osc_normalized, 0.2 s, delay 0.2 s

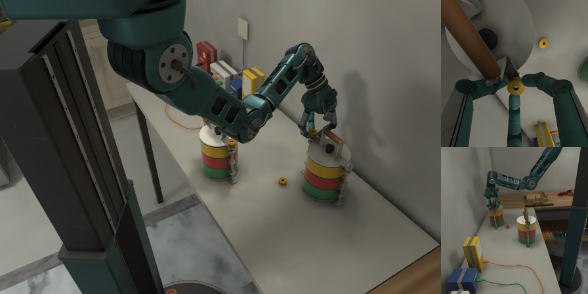R 440 345 182, 0 -1 -100, -91 42 0, 26, tips 0 -20 151, 19 11 152, -19 11 152. Base. Camera 231 -504 860, -7 75 -66, 100 6 -4

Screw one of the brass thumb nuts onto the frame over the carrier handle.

[0.000, 0.002, -0.001, -0.008, 0.000, 0.642, 0.66, 0.000, 0.020, 0.007, 0.013, 0.010, 0.007, 0.027, -0.013, 0.000, 0.000, 0.000, 0.000]
